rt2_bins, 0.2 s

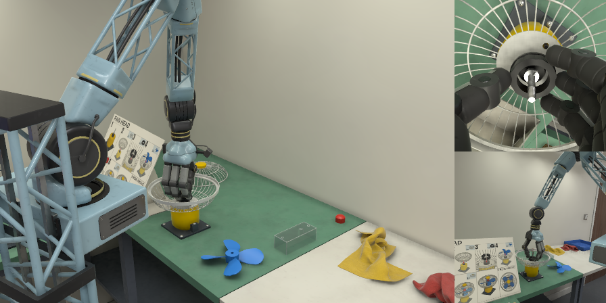R 542 81 138, 1 0 -100, -98 -22 0, 47, tips 0 -33 176, 30 24 176, 0 38 179, -30 24 177. Base. Camera -569 -858 807, 77 53 -35, 56 -83 -2

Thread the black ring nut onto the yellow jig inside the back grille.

0 128 128 124 128 128 128 200 128 125 130 128 130 129 128 130 129 128 130 129 128 128 128
